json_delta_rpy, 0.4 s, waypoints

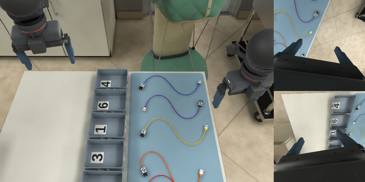R 604 -651 245, 0 0 -100, 0 100 0, 110. L 784 -145 162, 0 0 -100, 0 100 0, 110. Camera 1078 -488 726, -56 10 -82, 19 98 -1

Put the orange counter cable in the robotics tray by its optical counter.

{"right": {"position": {"x": 9.4, "y": 6.3, "z": -4.0}, "grip": 0.64}}
